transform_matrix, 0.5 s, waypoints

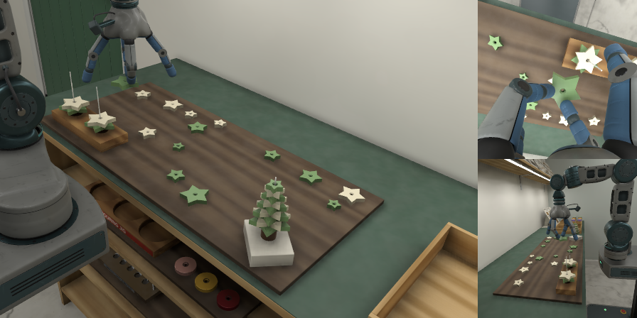R 398 146 197, 1 0 -100, 51 86 0, 19, tips 0 -18 157, 97 0 156, 0 19 158, -98 0 156. Base. Camera -202 -710 639, 64 54 -54, 67 -74 6
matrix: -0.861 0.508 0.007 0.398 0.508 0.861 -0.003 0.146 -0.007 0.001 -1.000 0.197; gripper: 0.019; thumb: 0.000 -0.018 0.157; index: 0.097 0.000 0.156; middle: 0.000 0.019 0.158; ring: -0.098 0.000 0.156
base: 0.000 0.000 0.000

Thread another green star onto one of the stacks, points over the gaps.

matrix: -0.809 0.587 -0.003 0.355 0.587 0.809 0.003 0.203 0.004 0.001 -1.000 0.191; gripper: 0.004; thumb: 0.000 0.004 0.144; middle: 0.000 -0.015 0.135
